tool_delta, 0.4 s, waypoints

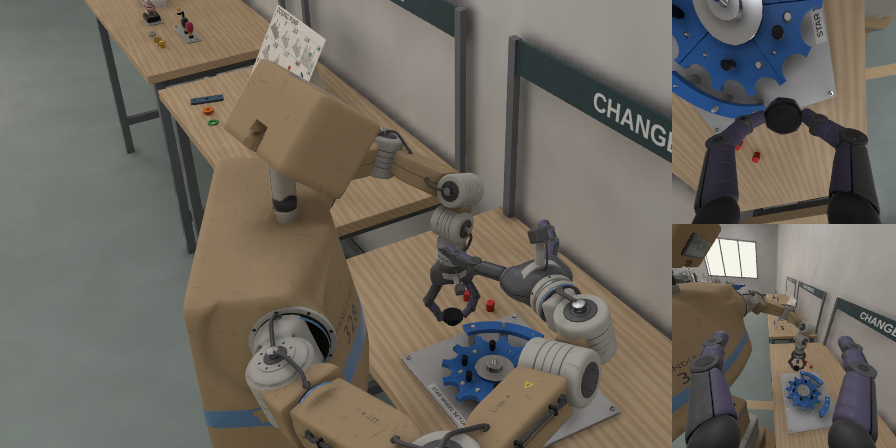R 178 727 1043, -29 7 95, 96 -2 29, 126, tips 0 -74 146, 0 74 147. L 161 1236 1505, 0 100 1, -99 0 -14, 37, tips 0 26 146, 0 -27 146. Base. Camera 1365, -4 55 84, 100 7 0

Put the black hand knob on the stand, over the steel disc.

R500499499500500500500 L593453494500501504485t500484495i500523492 B500500500
